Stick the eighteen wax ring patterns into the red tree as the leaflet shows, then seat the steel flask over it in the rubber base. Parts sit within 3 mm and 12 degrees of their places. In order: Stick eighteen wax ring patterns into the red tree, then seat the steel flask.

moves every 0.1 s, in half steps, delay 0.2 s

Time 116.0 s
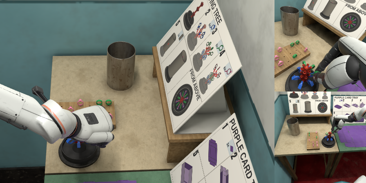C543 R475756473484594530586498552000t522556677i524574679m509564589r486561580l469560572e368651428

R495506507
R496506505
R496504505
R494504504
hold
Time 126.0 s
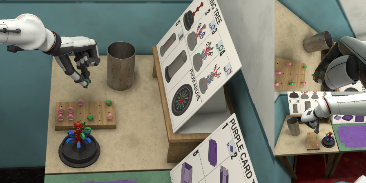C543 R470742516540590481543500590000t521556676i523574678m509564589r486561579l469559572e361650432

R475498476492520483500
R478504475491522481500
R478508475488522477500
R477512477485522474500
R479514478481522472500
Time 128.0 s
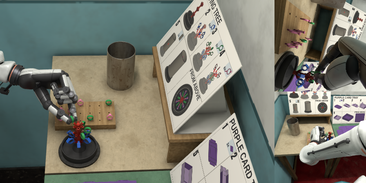C543 R462756490557540428580492559000t521556676i523574678m509564589r486561579l469559572e367654451

R506502492
R501504492
R502506494
R503506493
R504506491
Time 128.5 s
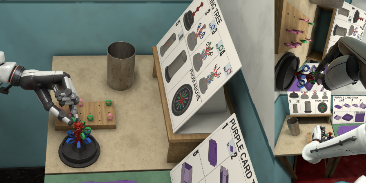C543 R463757489557545431580492560000t521556676i523574678m509564589r486561579l469559572e366653448

R503504493
R505504493
R505504493
hold
R499500497
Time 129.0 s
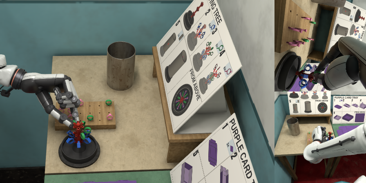C543 R464759488557545431580491560000t521556676i523574678m509564589r486561579l469559572e367653448

hold
hold
Rt501505499i501495499
Rt500502500i500498500
Rt500499500i500500499
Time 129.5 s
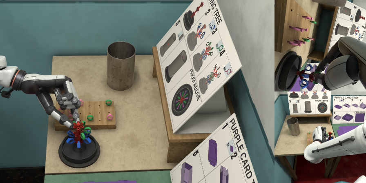C543 R464759487557545431580491560000t521556676i523574678m509564589r486561579l469559572e367653449

Ri500501499
Rt500499499i499506501
Rt500500499i498510502
Rt501500499i499507500
Ri499508499
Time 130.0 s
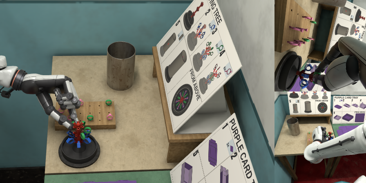C543 R464759487557545431580491560000t521552677i524573678m509564589r486561579l469559572e367653449

Ri499505499m500498504r500498503l501498503
Rt500500501i500503500m500499506r500496505l500498504
Rm500499511r500497509l501497508
Rr500499508l500499506
R499498497m499501506r500499506
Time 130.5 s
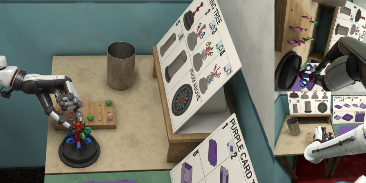C543 R464759487557545431580491560000t521552676i523581678m509562594r486558584l469557575e367653449

Rm499500503r500500503l500500502
Rm500500503r500500503l501500502
Rm500500503r500500503l501500502
Rm500500503l501500502
Rl500500502
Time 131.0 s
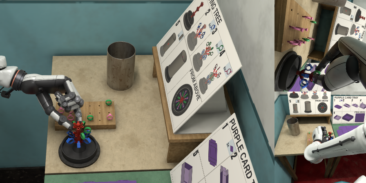C543 R464759487557545431580491560000t522552677i523581678m509562603r486557592l469556582e367653448

R499500497l500499502
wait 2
R493498506t500498500i500502500
R487494514
R482486523i499501500
R480480526502500501500
